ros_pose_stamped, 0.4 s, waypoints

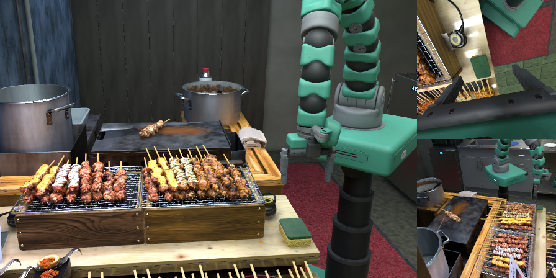R 6 461 162, 0 0 -100, -71 -70 0, 110. Camera -430 1425 639, 59 -73 -34, -78 -63 1
pose: {position: {x: 0.0062, y: 0.4614, z: 0.1624}, orientation: {x: 0.923, y: -0.385, z: 0.000, w: 0.001}}
gripper: {position: 0.1100}

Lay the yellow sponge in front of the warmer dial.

finished: true
